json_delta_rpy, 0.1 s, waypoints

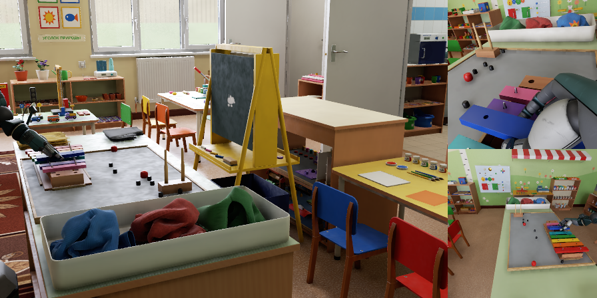R 391 460 83, -10 73 -67, 99 7 -8, 15, tips 16 26 124, 15 67 125, 7 45 62. Base. Camera 2152 277 534, -88 41 -25, 42 91 0

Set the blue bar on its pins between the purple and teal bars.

{"arm": {"position": {"x": 0.0, "y": 0.2, "z": -3.8}, "grip": 0.00, "thumb": {"thumb_x": 0.8, "thumb_y": 8.2, "thumb_z": -1.9}, "index": {"index_x": 2.0, "index_y": -8.1, "index_z": -2.1}}}
